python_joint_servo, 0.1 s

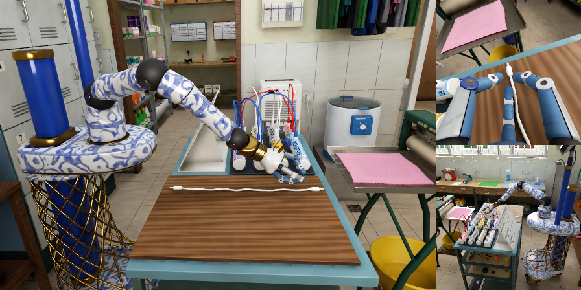R joints 39 68 34 83 -2 -17 102, 777 -158 868, 84 -1 -54, -41 -67 -62, 21, tips 0 -19 146, 16 9 147, -16 10 147. Torso joints 564. Base. Camera 592 -1059 1345, -9 92 -37, 100 8 -4
arm.servo_j([0.678, 1.191, 0.591, 1.448, -0.043, -0.303, 1.772])
arm.gripper.move(0.021)
arm.move_thumb(0.000, -0.019, 0.146)
arm.move_index(0.016, 0.009, 0.147)
arm.move_middle(-0.016, 0.010, 0.147)
torso.move(0.564)
base.move(0.000, 0.000, 0.000)

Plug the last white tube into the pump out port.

arm.servo_j([0.677, 1.204, 0.591, 1.444, -0.055, -0.314, 2.129])
arm.gripper.move(0.022)
arm.move_middle(-0.016, 0.009, 0.147)
